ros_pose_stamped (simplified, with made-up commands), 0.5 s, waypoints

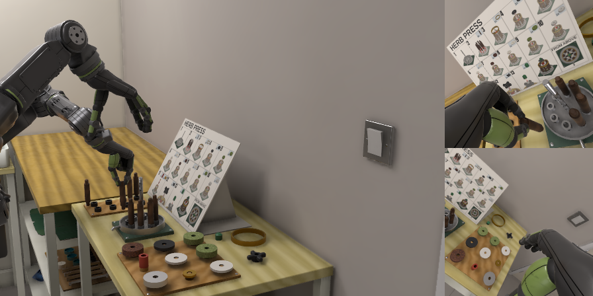R 321 -331 370, 0 0 -100, 100 0 0, 96, tips 15 -12 123, 21 106 124, 4 106 125, -13 107 122, -28 104 102. L 459 30 129, 2 0 -100, -99 -16 -2, 2, tips 15 -33 124, 17 -55 125, 7 -45 63, -10 -43 56, -22 -42 51. Base. Camera -76 -1425 614, 50 83 -24, 86 -52 0
right_pose: {position: {x: 0.3212, y: -0.3308, z: 0.3698}, orientation: {x: -0.707, y: -0.707, z: 0.000, w: 0.001}}
right_gripper: {position: 0.0960}
right_thumb: {thumb_x: 0.0149, thumb_y: -0.0120, thumb_z: 0.1231}
right_index: {index_x: 0.0211, index_y: 0.1057, index_z: 0.1242}
right_middle: {middle_x: 0.0039, middle_y: 0.1063, middle_z: 0.1253}
right_ring: {ring_x: -0.0126, ring_y: 0.1067, ring_z: 0.1216}
right_little: {little_x: -0.0282, little_y: 0.1044, little_z: 0.1022}
left_pose: {position: {x: 0.4586, y: 0.0298, z: 0.1287}, orientation: {x: -0.762, y: 0.647, z: -0.006, w: 0.008}}
left_gripper: {position: 0.0016}
left_thumb: {thumb_x: 0.0149, thumb_y: -0.0333, thumb_z: 0.1241}
left_index: {index_x: 0.0165, index_y: -0.0548, index_z: 0.1255}
left_middle: {middle_x: 0.0068, middle_y: -0.0451, middle_z: 0.0631}
left_ring: {ring_x: -0.0105, ring_y: -0.0426, ring_z: 0.0557}
left_little: {little_x: -0.0220, little_y: -0.0417, little_z: 0.0506}
base: {forward: 0.0000, left: 0.0000, turn_left: 0.000}

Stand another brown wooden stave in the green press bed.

right_pose: {position: {x: 0.3212, y: -0.3309, z: 0.3697}, orientation: {x: -0.707, y: -0.707, z: -0.001, w: 0.001}}
left_pose: {position: {x: 0.4525, y: -0.0204, z: 0.1253}, orientation: {x: -0.856, y: 0.517, z: -0.006, w: 0.011}}
left_gripper: {position: 0.0000}
left_thumb: {thumb_x: 0.0163, thumb_y: -0.0436, thumb_z: 0.1207}
left_index: {index_x: 0.0182, index_y: -0.0443, index_z: 0.1215}
left_middle: {middle_x: 0.0068, middle_y: -0.0452, middle_z: 0.0630}
left_ring: {ring_x: -0.0107, ring_y: -0.0428, ring_z: 0.0553}
left_little: {little_x: -0.0216, little_y: -0.0417, little_z: 0.0505}
base: {forward: 0.0003, left: 0.0000, turn_left: 0.000}
